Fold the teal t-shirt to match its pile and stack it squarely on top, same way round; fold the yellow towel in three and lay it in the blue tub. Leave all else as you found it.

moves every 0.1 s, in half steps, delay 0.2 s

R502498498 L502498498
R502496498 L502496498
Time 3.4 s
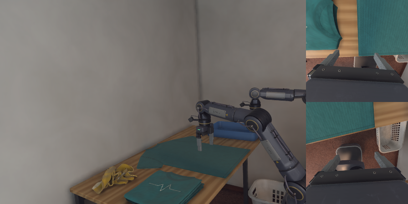C509 R657617619500600500570500571110e730565590 L566622568500600500570500571110e613572506

R502488498e498490502 L500488498e500490502
R500478498e498478502 L500478498e500480502
R500468500e498466500 L502468498e498468502
R500462500e498462500 L502460500e498462502
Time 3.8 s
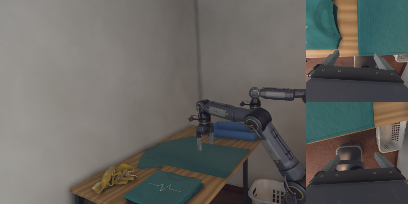C509 R657614619500600500570500571110e730563590 L566620568500600500570500571110e613570506

R502450498e498458502 L500450498e500458502
R502444498e498456502 L500444498e499458504
R502446498e498456502 L502446498e500456502
R500452498e498456502 L502452500e500456502
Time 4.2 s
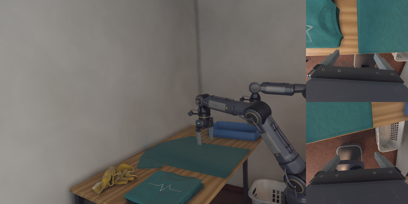C509 R657603619500600500570500571110e730555590 L566609568500600500570500571110e613562506

R502458498e498458500 L502458500e500458502
R502460498e498458500 L502460498e500458502
R502458498e500458500 L502456498e498458500
R500454498e498458502 L500454498e498458502
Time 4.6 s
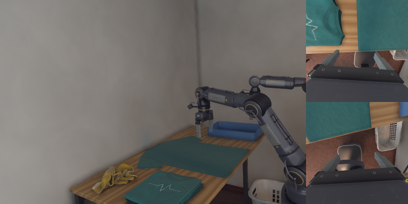C509 R657595619500600500570500571110e730546590 L566601568500600500570500571110e613553506

R500456500e498458502 L500456498e498458502
R502456500e498458500 L502456498e500458502
R502458498e500458500 L502456498e500458502
R503458496e500456500 L502456498e500458502
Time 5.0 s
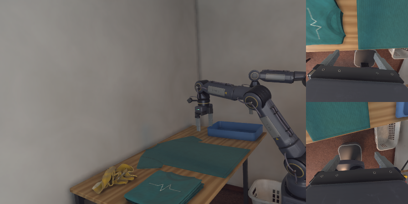C509 R657587619500600500570500571110e730537590 L566592568500600500570500571110e613544506

R502458498e500456502 L502458498e498458502
R502456498e498458502 L500456498e498458502
R500454500e498456502 L500454500e500458502
R500456498e498456500 L502456500e500456502
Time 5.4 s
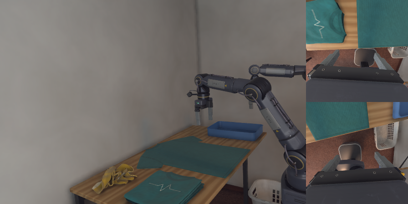C509 R657578619500600500570500571110e730528590 L566583568500600500570500571110e613535506

R502456498e498456500 L502456498e500456502
R502456498e500456500 L502456498e500458500
R502456498e498456502 L502456498e498458500
R500454498e498456502 L502456498e498456502
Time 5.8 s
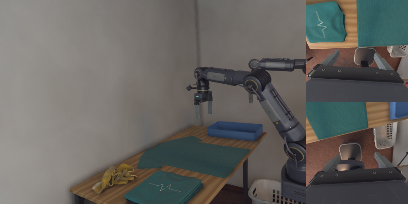C509 R657569619500600500570500571110e730519590 L566574568500600500570500571110e613526506

R502458498e498456502 L500458498e500456502
R502466498e500456500 L500464498e500456500
R502478498e500468500 L502476498e498468500
R500486498e500482502 L502486498e498484500
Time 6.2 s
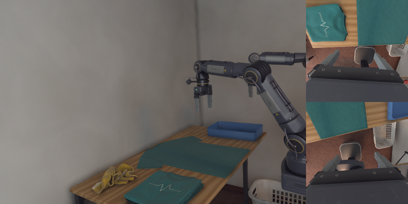C509 R657561619500600500570500571110e730510590 L566566568500600500570500571110e613517506

hold
hold
hold
hold
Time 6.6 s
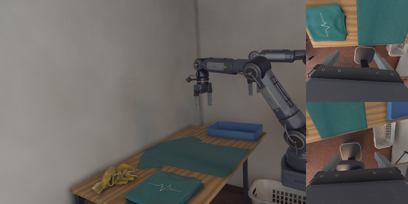C509 R657559619500600500570500571110e730508590 L566565568500600500570500571110e613515506

R502498498 B501500500
B506497498
B515492496
B527486493
B537481491
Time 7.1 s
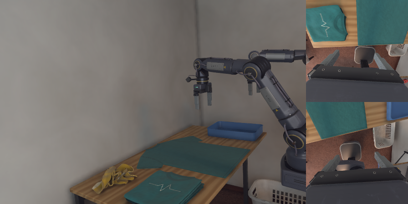C509 R657559621500600500570500571110e730508593 L565564570500600500571500571110e612515509

B546476488
B551472487
B557469485
B560468484
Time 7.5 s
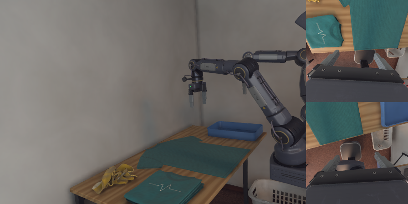C509 R654559645500600500573500568110e726508611 L560565598500600500573500568110e606515531

B561468484
B561468484
B557470485
B553472486
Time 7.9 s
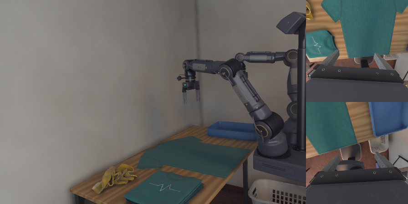C509 R652559671500600500576500565110e722508637 L557565628500600500576500565110e599515562

B545476489
B536481491
B527486493
B516492495
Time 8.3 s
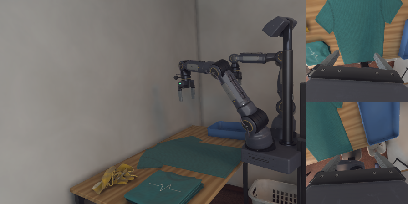C509 R651559694500600500578500563110e720508657 L554564654500600500578500563110e594514586

hold
hold
hold
hold
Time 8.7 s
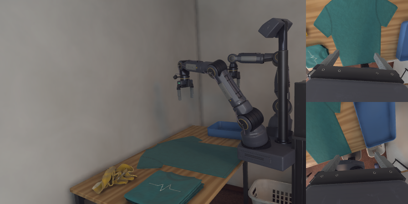C509 R651559698500600500578500562110e720508661 L554564659500600500579500562110e593514591

hold
hold
hold
R501512492500494502460 L505510507502502500460
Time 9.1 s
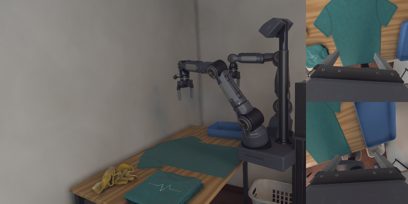C509 R651559698500600500578500562110e720508661 L554565659500600500579500562110e593515591

R502526488499486504460 L507524519504502503460
R503544482501476508460 L511542534506504503460
R501554478501470510500 L514552544505504505460
R500562474500468512500 L517558549507506505460
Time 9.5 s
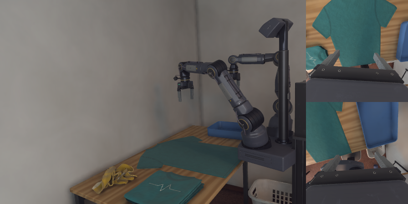C509 R651564696498600500572502569110e722508660 L555569663499600502579500561093e593515593

R500562476500468512500 L517558549508506503466
R501560476500468512500 L515556547508504503500
R502560474500466512460 L515558549508504503500
R502560474500468512460 L515558549509506505500
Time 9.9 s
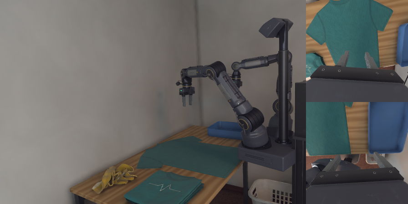C509 R651577692489599498554507584091e726508657 L558582673497600506582499558045e592517598

R502562474500468512469 L517558549509506505500
R502562474501466510500 L517558547507506505500
R502560474501466510500 L515556547507506505500
R500560474498468512500 L513558546508506503500
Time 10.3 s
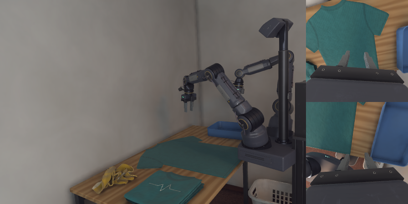C509 R651591687482598495532511594045e728508656 L561594684494599512584499555045e591520604

R502562474498468512500 L515558549508504503500
R502560474500468512500 L515556549508504503500
R502560474501468510500 L515556549507506505500
R502560472501468510500 L515556547509506505500
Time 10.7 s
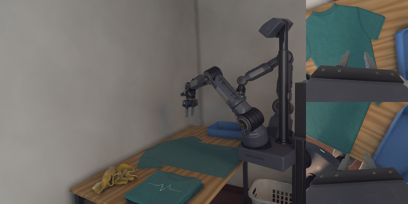C509 R651604682476597489508513599045e727508658 L564606694492598517586498551045e591525612

R502562474500466512500 L515558549509506505500
R502560474500468512500 L515556547508504503500
R502562474500466512500 L515558549508504503500
R502560472501466510500 L515558549507506505500
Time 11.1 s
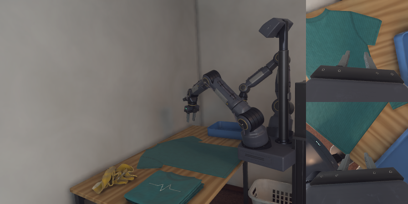C509 R651616676472594483484513598045e722509664 L567618704489597522588498548045e591532621

R502560472501466510500 L515558547507506505500
R502562472500468512500 L515558549509506505500
R502562472500468512500 L515558549510504503500
R504560472500468512500 L515554547508504503500
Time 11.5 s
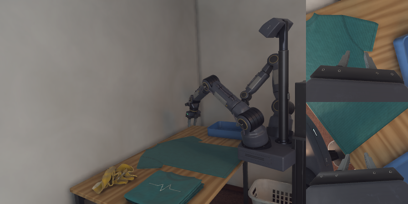C509 R651629671469592476460510591045e716513674 L570631715487595528590499544045e592540630

R504558474500466512500 L513554546507506505500
R504562472501466510500 L515558547507506505500
R502560474501468510500 L515558547507506505500
R502562470500468512500 L515558549508506503500
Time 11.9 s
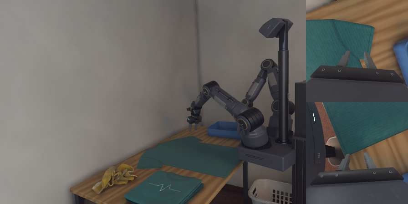C509 R652642666468589468439506579045e711523688 L573643725486593533591499541045e594550638

R504558474500468512500 L513554546508504503500
R503548478501474508500 L513544536508504503500
R502536484501480506500 L510532528
R501516490 L504514513504502503500
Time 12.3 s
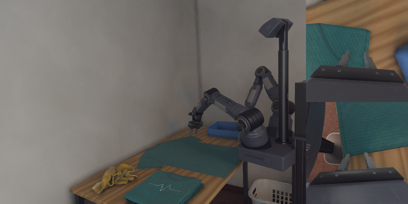C509 R652654661469587461423501564045e706536701 L576655735485591538593500538045e597563645

hold
hold
hold
hold
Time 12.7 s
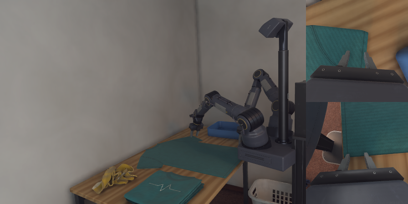C509 R653657660470587460420500560045e705538702 L576657737484591539593500537045e598565646

R500500498
hold
L499496496
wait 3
R495506493 L499506504
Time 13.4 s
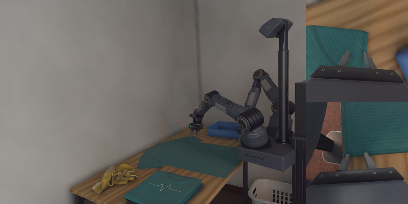C509 R653657660470587460420500561045e705538702 L576656736484591539593500537045e598565645

R490514486 L497514510
R486518484 L494520511
R488516486 L494518511
R494510489
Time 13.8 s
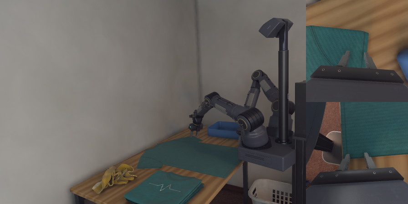C509 R651659658470586460420500561045e701541703 L575659738484591539593500537045e598569647

L500502500
R501498496500498500500
L500498498
hold
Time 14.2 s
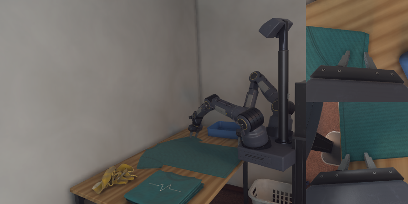C509 R650660657470587460420500560045e699542704 L575661739484591539593500537045e598572647

hold
hold
hold
R499498496
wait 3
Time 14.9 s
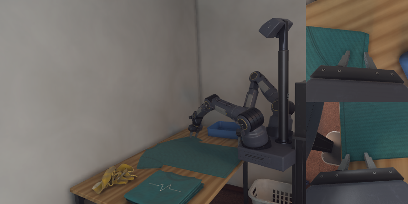C509 R650660657470586460420500560045e699542704 L575661739484591539593500537045e598572647

hold
R500500498 L500500498
R500502498 L500502500
R498504498 L500504500
R499504496 L498504500
R499502496 L498504500
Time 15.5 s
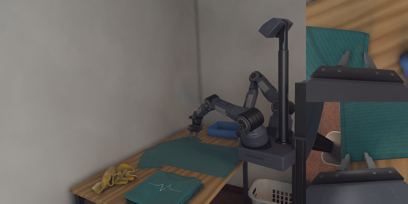C509 R650661656470586460420500560045e698542704 L575661740484591539593500537045e598573648

R499502496 L500504500
R499502496 L500504500
R499504496 L500506500
R499504496
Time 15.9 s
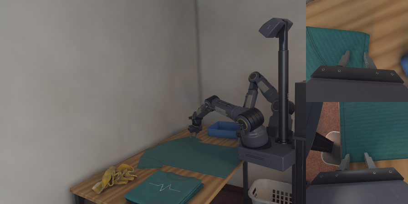C509 R649661656470586460420500560045e697543704 L575662740484591539593500537045e598574648

hold
R500502498
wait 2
R498502498500500500496 L501504496500498500496
R498502500 L499506496
R496502499500500498492 L497506495498500500492
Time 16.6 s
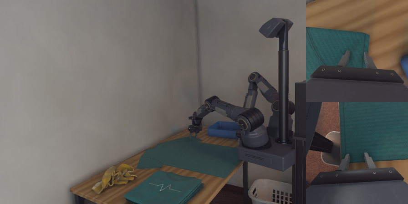C509 R649662656470586460420500560045e697543705 L574662740484590540593500537045e598574648

R496502501 L495506495
R496502501500502500496 L495506495500500500490
R496504501 L497504493500500500496
R496504501500500500496 L495506493500500500494
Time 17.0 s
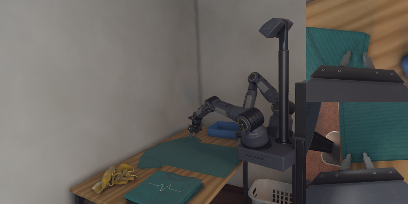C509 R649662656470587460420500560033e696543704 L574662740484591539593500537035e598575648

R493502503 L495506495
R493502503502500500496 L495506493498500500496
L495506493
R496504501500500500496 L495506493500500500496
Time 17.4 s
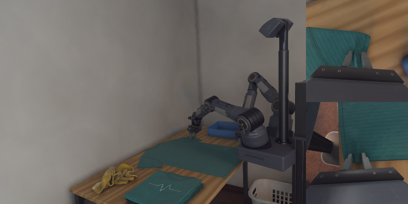C509 R648662657470586460420500560025e696543704 L573662740484590540593500537025e597575648

R496504501 L495506493
R495502503500500500496 L495506493498500500496
R493504503 L495506495
R493504503502502500496 L495506495498500500496
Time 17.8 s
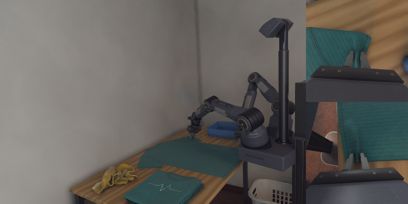C509 R647662657470586459420500560018e696544705 L572662739484590540593500537017e596575647

R493502503 L495506493
R495502503500500500493 L495506493500500500493
R493504503500500500493 L493506493500500500493
R493504503 L493506493
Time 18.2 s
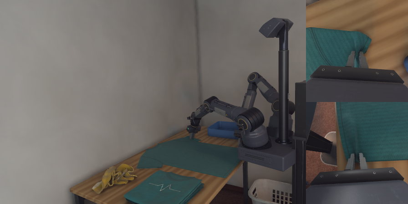C509 R646662658470586460420500560006e696544705 L571662739485591539593500537004e596575647

L493506493
R495502503
L497508495
R498504500
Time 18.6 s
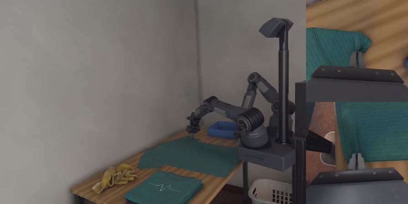C509 R645662658470586459420500560005e696544705 L570662739485590540593499537004e595575647

R498504500 L497506493
hold
hold
hold
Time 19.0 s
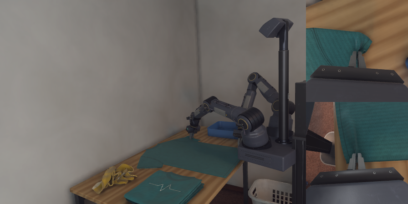C509 R645662658470586459420500560005e696544705 L570662739485590540593499537004e595575647

L499508496
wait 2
R498498500503500496500 L499496494498498498500
R498490502503500494500 L499484492499496496500
R496482499505500493500 L497468492499492494500
R498476498506500489500 L496452489501490492500
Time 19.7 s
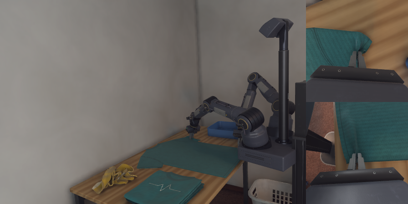C509 R645662659471587460420501560005e694542703 L570662738485591539592499538004e595574646

R497472493506500487500 L494444487501490490500
R495470493506500487500 L490448482499490490500
R493472491506500489500 L489452480499490490500
R492474489506500489500 L487454478501492490500
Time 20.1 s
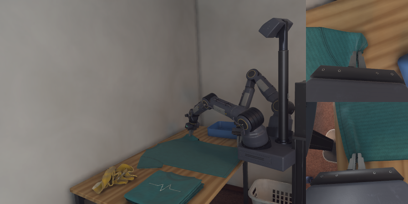C509 R644657658478590463420505560005e689533695 L569653736488592538590493544004e593566643

R490474484504500488500 L483454475503492490500
R488474484504500488500 L482456473501492490500
R488478484503500490500 L480460471501492492500
R488480482503498490500 L478462471501492492500
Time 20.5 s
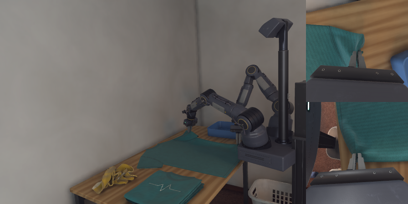C509 R642651656486593466421510560005e685526686 L565643732492592539586487549004e588559638

R487480480504498488500 L477464466501492490500
R487480480504498488500 L477468464501492490500
R485482478503498490500 L475472464503492492500
R487484478503498490500 L473474464503492492500
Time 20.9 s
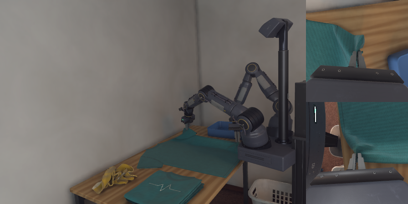C509 R640647653493595469421514560005e680523679 L561636726496592539582481554004e584552632

R485488478504498488500 L473476462501492490500
R485490478504500488500 L474480460501492490500
R483490477503500490500 L472482459503492492500
R485492476503498490500 L472484459503492492500
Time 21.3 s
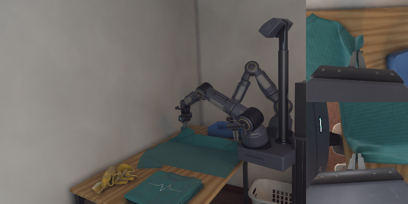C509 R637644648501596471422519559005e675521673 L555631719499591540577475558004e579548625

R483492475503498490500 L472486457503492492500
R483494475503498490500 L472490459503494492500
R483496475503498490500 L472494457503494492500
R485498476503498490500 L470496457503492492500
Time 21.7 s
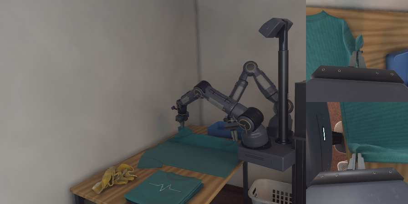C509 R633643644508596474423523559005e670521667 L549628710502590543572469562004e575544617

R485500478503498490500 L470500459503492490500
R485502478503496490500 L472502459503494492500
R483504477503496490500 L472506459503494492500
R485504476503498490500e466512471 L474506460503492492500
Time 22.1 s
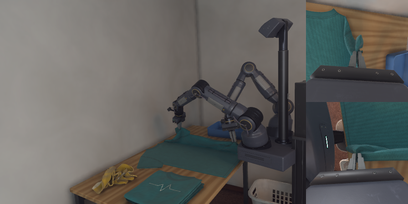C509 R629643639515596477423527559005e664523663 L542628702505589545567463564004e570544610

R485504476503498490500 L472508459503492492500
R485506478503498490500 L472510459505492493500
R485508480503496490500 L474516460505494493500
R487510480503498490500 L475518462505494493500
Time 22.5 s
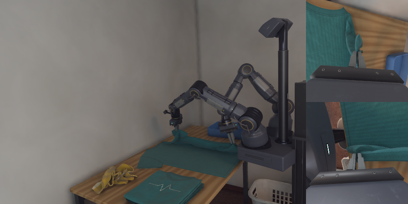C509 R626644634523595479424531558005e657525657 L536630694507588548562458567004e566544603

R487512478503496490500 L475522464503492492500
R489514480503496490500 L477524466503492492500
R488516482503496490500 L479528467505492493500
R488518482505498493500 L479530467505494493500
